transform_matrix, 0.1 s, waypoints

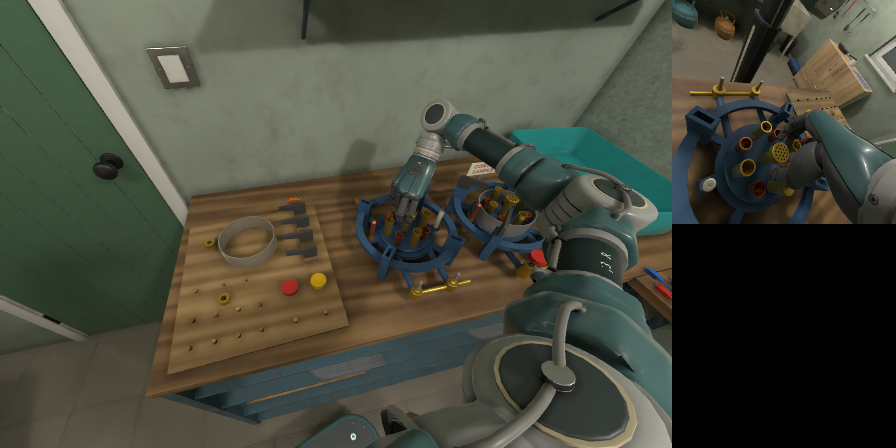R 433 -416 124, 0 1 -100, -47 88 1, 40, tips 15 19 124, 24 74 126, 6 74 125, -10 40 66, -22 39 59. Base. Head -28 48. Camera 123 -42 583, 59 -31 -75, -47 -88 0
matrix: -0.885 -0.466 0.001 0.433 -0.466 0.885 0.009 -0.416 -0.005 0.007 -1.000 0.124; gripper: 0.040; thumb: 0.015 0.019 0.124; index: 0.024 0.074 0.126; middle: 0.006 0.074 0.125; ring: -0.010 0.040 0.066; little: -0.022 0.039 0.059
base: 0.000 0.000 0.000
head: -0.488 0.838

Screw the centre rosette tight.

matrix: -0.886 -0.464 -0.002 0.432 -0.464 0.886 0.003 -0.418 0.001 0.003 -1.000 0.124; thumb: 0.015 0.020 0.124; middle: 0.006 0.075 0.125; ring: -0.010 0.040 0.065; little: -0.021 0.039 0.059
base: 0.000 0.000 -0.001
head: -0.483 0.839
